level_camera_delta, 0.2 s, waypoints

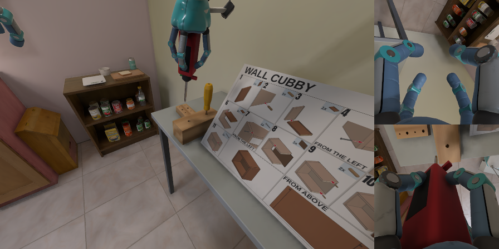R 3 84 384, -7 97 23, -40 19 -90, 35, tips 0 -25 122, 23 0 123, 0 23 123, -25 0 123. L -319 23 256, -15 82 56, -97 0 -26, 46, tips 0 30 123, 30 0 123, 0 -30 123, -30 0 123. Base. Head -15 38. Camera 368, 0 61 79, 100 0 0

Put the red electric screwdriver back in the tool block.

R502515506492516499485t500527485i462500474m500463474r538500475 L500500500t500500500i501500500m500500500r499500500 B500500500 E501500
